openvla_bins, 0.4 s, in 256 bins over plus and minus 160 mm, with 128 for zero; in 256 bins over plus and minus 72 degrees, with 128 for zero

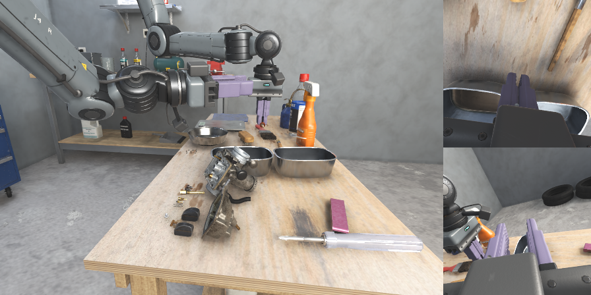R 45 -129 508, 95 -11 28, 29 51 -81, 27. L 121 -83 739, -2 92 39, 100 1 2, 5. Base. Camera 276, 1 -95 -32

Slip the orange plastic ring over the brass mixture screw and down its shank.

128 128 128 128 128 128 73 111 172 157 142 95 119 12 128 128 128
